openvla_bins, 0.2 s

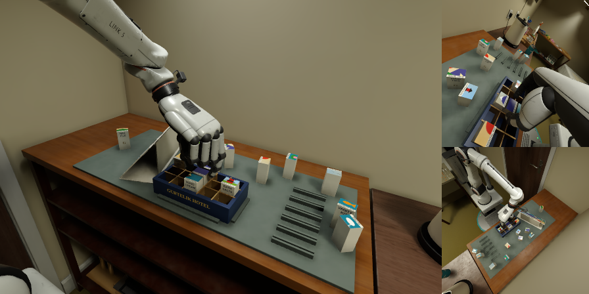R -53 52 624, -4 89 45, 88 24 -40, 27, tips 21 33 176, 21 101 178, 9 61 103, -14 57 91, -30 55 81. Base. Camera 436, 5 -89 -46

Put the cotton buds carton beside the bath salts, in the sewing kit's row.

132 107 132 128 122 125 52 128 128 128 128 128 128 129 129 129 128 128 128 128 128 128 128 128 128
